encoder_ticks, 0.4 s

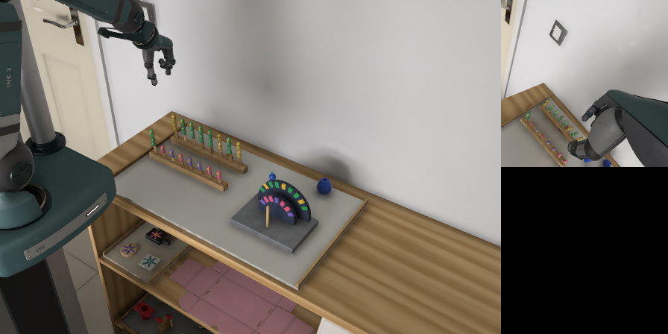R joints -95 9 118 16 0, -2 507 369, 0 0 -100, -9 100 0, 26, tips 15 18 124, 15 76 125, 6 43 75. Torso joints 749. Base. Camera 913 -417 1075, -45 65 -62, 82 57 0
964,2154,3389,2229,2048,26,15,18,124,15,76,125,6,43,75,749,0,0,2048

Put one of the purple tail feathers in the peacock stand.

964,2151,3384,2236,2048,26,15,18,124,15,75,125,6,43,74,706,0,0,2048
